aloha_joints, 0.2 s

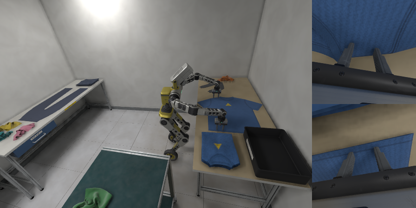R joints 103 44 -120 74 -74 73 -65, 530 -319 820, -1 0 -100, -100 1 1, 46. L joints 96 45 -108 73 -82 78 -63, 536 305 821, 0 0 -100, -100 1 0, 46. Torso joints 312. Base. Camera 316 -1528 1913, -28 80 -54, 96 25 -13
[1.681, 0.777, -1.882, 1.280, -1.426, 1.367, -1.102, 0.42, 1.806, 0.772, -2.102, 1.287, -1.291, 1.278, -1.138, 0.42, 0.312, 0.000, 0.000, 0.000]

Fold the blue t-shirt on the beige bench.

[1.670, 0.773, -1.883, 1.271, -1.430, 1.356, -1.105, 0.42, 1.795, 0.771, -2.103, 1.285, -1.296, 1.266, -1.136, 0.42, 0.312, 0.000, 0.000, 0.000]
